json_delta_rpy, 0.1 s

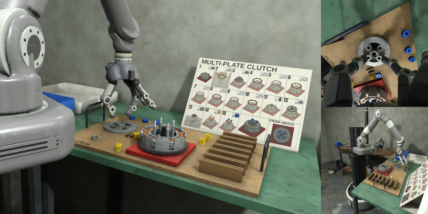R 501 272 76, 0 -1 -100, 100 -6 0, 39, tips 0 -32 176, 30 125 157, 0 30 178, -30 122 159. Camera -69 -545 360, 66 71 -25, 74 -66 7

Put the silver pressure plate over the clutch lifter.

{}
